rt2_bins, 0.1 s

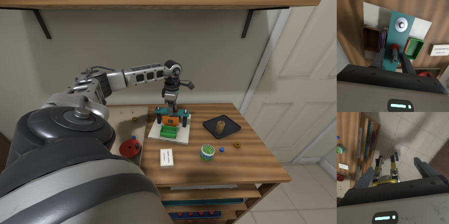R 361 -181 365, 0 0 -100, 0 -100 0, 110. L 418 477 113, 0 0 -100, -75 -67 0, 44. Base. Head 53 37. Camera 92 69 496, 48 64 -60, 80 -60 0

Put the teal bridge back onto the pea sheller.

0 128 128 128 128 128 128 0 128 128 128 128 128 128 119 128 128 128 128 128
